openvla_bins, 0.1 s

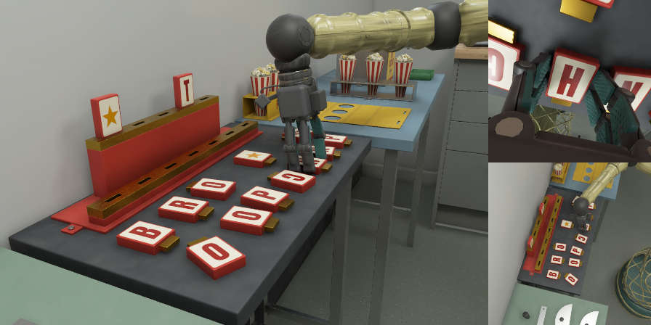R 125 -9 856, 18 95 26, 47 -32 82, 58. Camera 320, -2 -93 -35

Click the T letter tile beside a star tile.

128 128 128 128 128 128 88
